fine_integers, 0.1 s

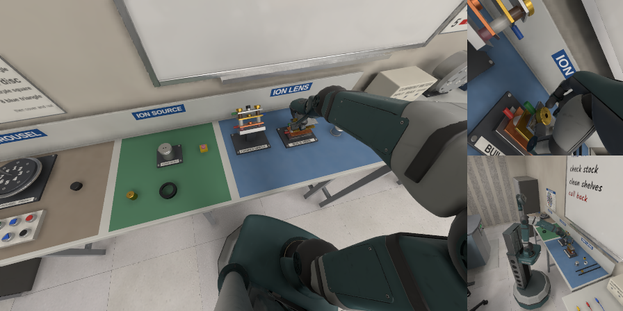R 506 139 91, 18 -19 -96, 81 58 4, 17, tips 17 24 106, 17 69 108, 6 43 74. Base. Head 23 58. Camera 4 200 547, 49 20 -85, 38 -92 0
50594,13893,9108,13266,25640,-1288,1708,1692,2434,10635,1716,6939,10764,630,4346,7386,0,0,0,3948,10128

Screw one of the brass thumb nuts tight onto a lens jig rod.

50601,13898,9116,13285,25630,-1288,969,1692,2926,10635,1716,6451,10765,631,4355,7388,-6,0,3,3944,10128
